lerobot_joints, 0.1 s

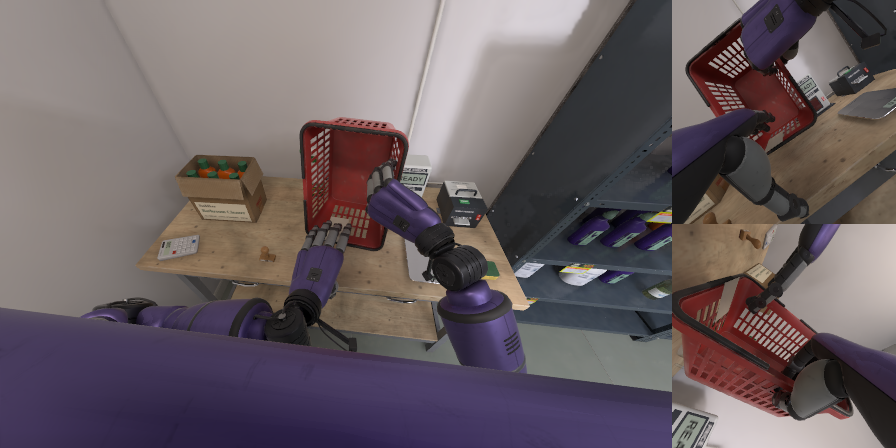R joints 2 9 -23 133 15 -34 -83, 719 -96 1235, 100 -6 -3, 7 98 19, 0, tips 26 67 217, 36 90 218, 7 94 219, -21 98 213, -49 101 191. L joints 28 31 -83 135 -34 -91 75, 525 56 987, 49 -9 -86, -86 10 -50, 168, tips 26 -6 218, 44 -238 184, 7 -238 203, -28 -239 184, -63 -209 157. Torso joints 634. Camera 115 9 1671, 68 8 -73, 11 -99 0
{"right_j1.pos": 1.8, "right_j2.pos": 9.0, "right_j3.pos": -23.3, "right_j4.pos": 132.8, "right_j5.pos": 15.2, "right_j6.pos": -34.1, "right_j7.pos": -83.2, "right_grip.pos": 0, "right_thumb_x.pos": 26.3, "right_thumb_y.pos": 66.5, "right_thumb_z.pos": 217.2, "right_index_x.pos": 36.1, "right_index_y.pos": 90.0, "right_index_z.pos": 217.7, "right_middle_x.pos": 6.7, "right_middle_y.pos": 93.5, "right_middle_z.pos": 219.4, "right_ring_x.pos": -21.4, "right_ring_y.pos": 97.8, "right_ring_z.pos": 212.9, "right_little_x.pos": -48.8, "right_little_y.pos": 101.0, "right_little_z.pos": 190.7, "left_j1.pos": 28.3, "left_j2.pos": 30.7, "left_j3.pos": -82.8, "left_j4.pos": 135.4, "left_j5.pos": -34.4, "left_j6.pos": -90.6, "left_j7.pos": 75.2, "left_grip.pos": 100, "left_thumb_x.pos": 26.5, "left_thumb_y.pos": -5.9, "left_thumb_z.pos": 217.7, "left_index_x.pos": 43.8, "left_index_y.pos": -238.0, "left_index_z.pos": 184.0, "left_middle_x.pos": 7.1, "left_middle_y.pos": -237.5, "left_middle_z.pos": 203.1, "left_ring_x.pos": -28.1, "left_ring_y.pos": -239.3, "left_ring_z.pos": 184.4, "left_little_x.pos": -62.7, "left_little_y.pos": -209.2, "left_little_z.pos": 157.2, "t1.pos": 634.3}

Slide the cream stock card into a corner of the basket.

{"right_j1.pos": 1.3, "right_j2.pos": 8.9, "right_j3.pos": -23.2, "right_j4.pos": 132.5, "right_j5.pos": 15.6, "right_j6.pos": -32.1, "right_j7.pos": -83.0, "right_grip.pos": 0, "right_thumb_x.pos": 29.3, "right_thumb_y.pos": 92.6, "right_thumb_z.pos": 208.1, "right_index_x.pos": 36.0, "right_index_y.pos": 89.1, "right_index_z.pos": 217.0, "right_middle_x.pos": 7.4, "right_middle_y.pos": 83.6, "right_middle_z.pos": 214.5, "right_ring_x.pos": -20.3, "right_ring_y.pos": 87.6, "right_ring_z.pos": 208.5, "right_little_x.pos": -49.2, "right_little_y.pos": 98.8, "right_little_z.pos": 190.1, "left_j1.pos": 31.4, "left_j2.pos": 29.2, "left_j3.pos": -78.2, "left_j4.pos": 135.1, "left_j5.pos": -23.0, "left_j6.pos": -93.7, "left_j7.pos": 71.3, "left_grip.pos": 100, "left_thumb_x.pos": 26.4, "left_thumb_y.pos": -5.8, "left_thumb_z.pos": 217.7, "left_index_x.pos": 43.8, "left_index_y.pos": -238.0, "left_index_z.pos": 184.0, "left_middle_x.pos": 6.5, "left_middle_y.pos": -237.4, "left_middle_z.pos": 203.0, "left_ring_x.pos": -28.1, "left_ring_y.pos": -239.2, "left_ring_z.pos": 184.4, "left_little_x.pos": -62.8, "left_little_y.pos": -209.3, "left_little_z.pos": 156.7, "t1.pos": 634.6}
